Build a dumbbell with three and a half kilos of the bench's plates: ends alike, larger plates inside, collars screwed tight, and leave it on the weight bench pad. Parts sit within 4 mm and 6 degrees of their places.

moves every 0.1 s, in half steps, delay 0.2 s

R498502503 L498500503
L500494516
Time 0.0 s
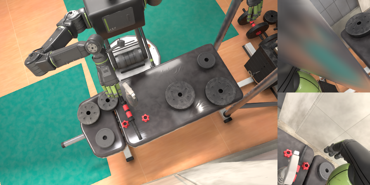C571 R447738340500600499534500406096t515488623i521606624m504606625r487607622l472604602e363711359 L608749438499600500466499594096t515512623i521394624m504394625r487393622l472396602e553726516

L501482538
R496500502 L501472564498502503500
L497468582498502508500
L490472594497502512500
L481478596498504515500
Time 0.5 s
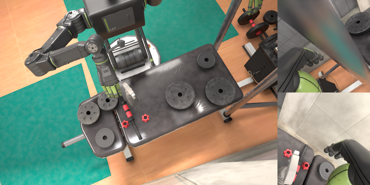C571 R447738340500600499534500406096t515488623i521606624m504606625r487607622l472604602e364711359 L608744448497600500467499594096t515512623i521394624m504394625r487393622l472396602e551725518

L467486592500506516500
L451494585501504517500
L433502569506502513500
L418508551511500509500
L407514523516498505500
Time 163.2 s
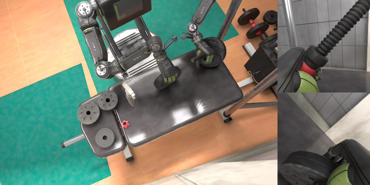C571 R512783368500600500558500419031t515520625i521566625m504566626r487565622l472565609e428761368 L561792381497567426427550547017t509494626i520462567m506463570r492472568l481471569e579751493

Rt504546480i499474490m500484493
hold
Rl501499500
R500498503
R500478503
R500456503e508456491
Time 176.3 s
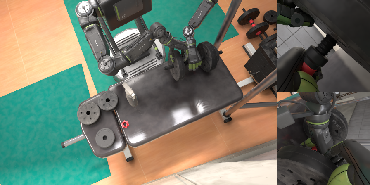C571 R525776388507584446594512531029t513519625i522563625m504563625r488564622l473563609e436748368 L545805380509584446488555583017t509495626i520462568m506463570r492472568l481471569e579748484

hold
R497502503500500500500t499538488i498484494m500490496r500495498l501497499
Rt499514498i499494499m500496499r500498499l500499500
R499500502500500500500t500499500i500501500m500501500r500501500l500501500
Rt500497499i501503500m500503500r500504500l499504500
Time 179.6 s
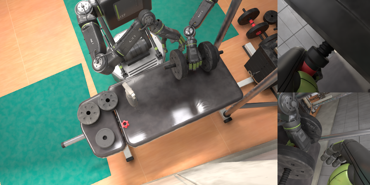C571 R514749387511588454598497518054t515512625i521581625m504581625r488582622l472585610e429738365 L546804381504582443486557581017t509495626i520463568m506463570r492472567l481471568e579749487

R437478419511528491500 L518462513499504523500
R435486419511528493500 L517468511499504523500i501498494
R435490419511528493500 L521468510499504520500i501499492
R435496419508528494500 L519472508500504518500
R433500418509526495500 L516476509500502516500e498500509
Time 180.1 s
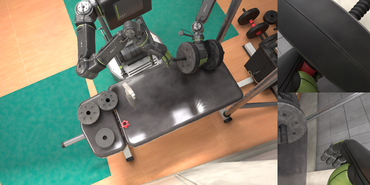C571 R498742365508592462599487491054t515512625i521581625m504581625r488582622l472585610e409740361 L549797383482577439475557578018t509495626i520461569m506462570r492472568l481471569e579749498

R432506419509526495500 L512482507502502507500i500498495e503486505
R432510422509528495500e442508506 L506486505i499498495e505476494
R433512421509528495500 Le505474491
R432518422508526496500 Li499498494
R432524425508526496500 Li499499493
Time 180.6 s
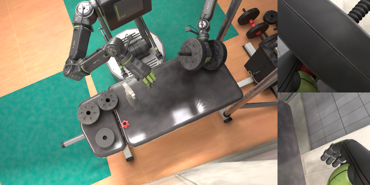C571 R479743343505595469592484464054t515512625i521581625m504581625r488582622l472585610e391743362 L552794384469571437469555577018t509495626i520462569m506462570r492472568l481471569e578752503

R432526425508526496500 Li500499492
R433530428508526496500
R433534428510526498500
R433538431510526498500 Li502497496
R434542432510526498500 Li503497496
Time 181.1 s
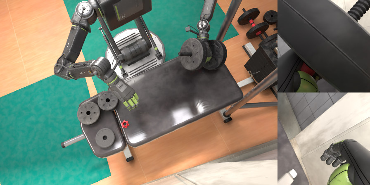C571 R461749321502597478580485441054t515512625i521581625m504581625r488582622l472585610e378747365 L552794384469571436468556577018t509495626i519462568m506462570r492473568l481471569e578752503

R435546435508524499500
R436550436508524499500 Li502498495
R436554439511524499500 Li500499493
R437558442511524499500 Li499499492
R440564444510522501500e508506496
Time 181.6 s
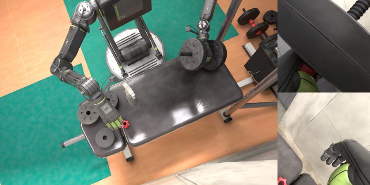C571 R443762302499599488563491423054t515512625i521581625m504581625r488582622l472585610e373750368 L552793384469570436468556577018t509495626i522461569m506462570r492473568l481471569e578752503

R443568447512520502500e514506496
R446572452513520503500e525510492 Li499497496
R452576460513518503500e529510490
R468568473513514503500 Li499498495
R482552487510508503500 Li500499493
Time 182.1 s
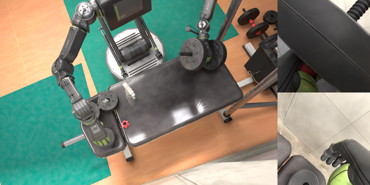C571 R426780286497600501546502411054t515512625i521581625m504581625r488582622l472585610e374753368 L552793384469570436468556577018t509495626i520462568m506462570r492473568l481471569e578752503

R494528498506504502500
R496508502 Li501500491
hold
hold
hold
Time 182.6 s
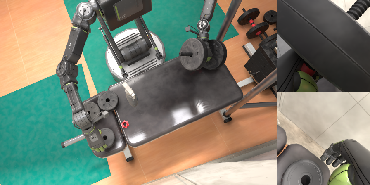C571 R422792282495599510539511409054t515512625i521581625m504581625r488582622l472585610e379754366 L552793384469570436468556577018t509495626i520462568m506462570r492473568l481471569e578752503

Li500497497
R502500504 L505498507e506472490
R502498504 L505500507i500496497e505476488
L508504506i500497495e505478491
Li500498494e505478491
Li500499492e505478491
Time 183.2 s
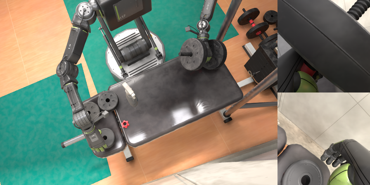C571 R422792282495599510539511409054t515512625i521581625m504581625r488582622l472585610e379754366 L552793384470571436469556577018t509495626i520461569m506462570r492473568l481471569e578752503

Le505476491
R502500504
R502502504 Li501498496
R504516498 Li501498495
R506532492 Li501498494
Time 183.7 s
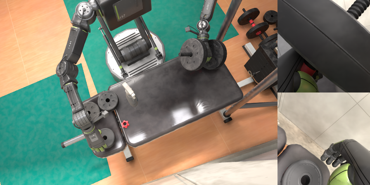C571 R422791282496599510539511409054t515512625i521581625m504581625r488582622l472585610e379754366 L552794384470571436469556577018t509495626i520461568m506462570r492473568l481471569e578752503

R509542489 Li500499493
R509542489 Li500499492
R506540492 Li499500491
R505540494
R501542498
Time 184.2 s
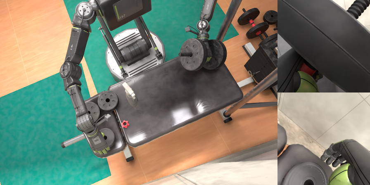C571 R424800279496599510539511409054t515512625i521581625m504581625r488582622l472585610e384757366 L552794384470571437469555577018t509494626i520461568m506462570r492473568l481471569e578751503

R502538501
R500522503 Li501497497
hold
hold
Lt499500500i500498495
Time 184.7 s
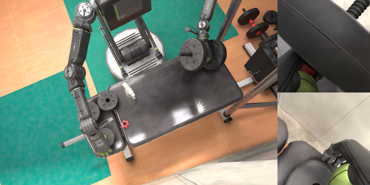C571 R424810278496599510539511409054t515512625i521581625m504581625r488582622l472585610e387760366 L552794384470571437469555577018t509495626i520462568m506462570r492473568l481471569e578751503

Rt500505500i500495500m500495500r500495500l500496500 Li499498494
Li499499492
Ri500495500m500495500r500495500
Rt500504500i500495500m500495500r500495500l500497500
Rt500499500i500495500m500495500r500495500l500497500 Li501498495
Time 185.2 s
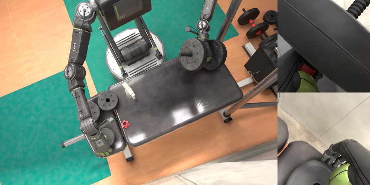C571 R424810278496599510539511409047t515516625i521578625m504578625r488579622l473581610e387760366 L552794384470571437469555577019t509495626i520461568m506462570r492473568l481470569e578751503

Ri500495500m500495500r500495500l500497500
Rt500501500i499500500m500499500r500494500l500494500 Li501498494
Rt501519496i499492498m500496498l500492500 Li501499493
Rt503537489i499484496m500492497 Li500499492
Rt505546482i500477493m500488496 Li500500491
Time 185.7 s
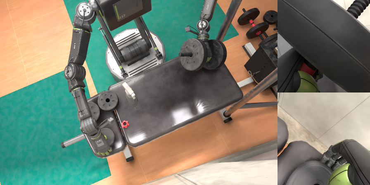C571 R424810278496599510539511409043t515515625i521573625m504572626r488571622l473576610e387760366 L552794384470571437469555577019t509496626i521461568m506462570r492473568l481470569e578751503

Ri500476493m500487496
Rt505544482i499474492m501485495r500497500l500498500
Rr500493498
R499498504m501484495
hold
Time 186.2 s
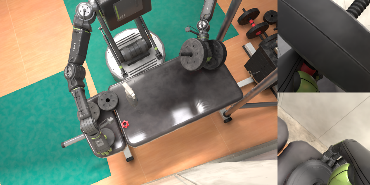C571 R424810278496599509539510409037t515520624i521573625m504573625r488569622l473570610e387760366 L552794384470571437469555577019t508496626i521462568m506462570r492473568l481471569e578751503

R500494506
R500474506
R500450506
R499432507500500497500 L508502509
R500420513505498494500t502544482i500473492
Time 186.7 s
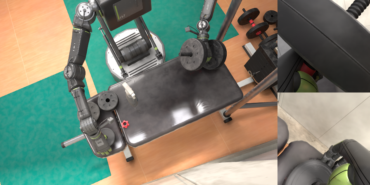C571 R424809278496599510539511409037t517520624i520573625m504572625r488566621l473569610e386760366 L552794384470571437469555577018t509495626i521462568m506462570r492473568l481471569e578751503

R502408525506496490500
R503402539506494487500
R504404551506492484500e466470503
R506406555506490484500
R510410560506490484500
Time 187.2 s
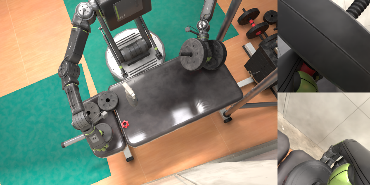C571 R425787283502599512543510410037t516520624i521573625m504572625r488566621l473569610e381753366 L552794384470571437469555577018t509495626i521462568m506462570r492473568l481471569e578751503

R514412567505490481500
R516416571504490480500
R519422574504488480500
R524428577504488480500
R527434583504488477500t502544481m500485495
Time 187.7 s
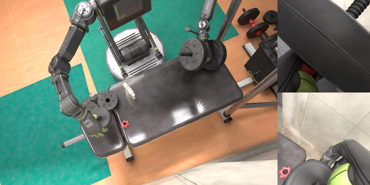C571 R428763299518597516552505415037t516520624i521572625m504572625r488566621l473568610e370749369 L552794384470571437469555577018t509495626i521462568m506462570r492473568l481471569e578751503

R530440585504486477500
R533446588504486477500
R538454589502486476500
R542462590502486476500e476506516
R546472591502486476500
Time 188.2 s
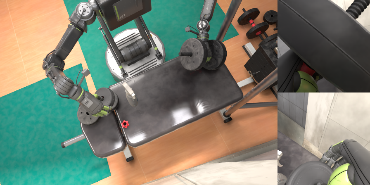C571 R436746321535592521562494422037t513520624i521572625m503572625r487567621l473568610e362749374 L552794384470571437469555577018t509496626i521462568m506462570r492473568l481471569e578751503

R551480592502486476500
R554490592502486476500
R555500590502488476500t507545482i499476492
R559510589501488474500
R561516585499488476500
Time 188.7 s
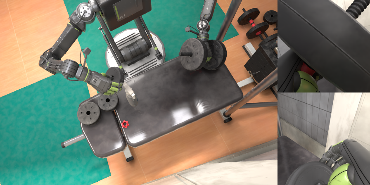C571 R450740345551582526569480430037t512519624i521571625m503572625r487568621l473568610e355752379 L552794384470571437469555577019t508496626i521462568m506462570r492473568l481471569e578751503

R563524581500488479500
R565532578500490479500
R567540572500492479500
R568544568498492480500
R569550561497492482500
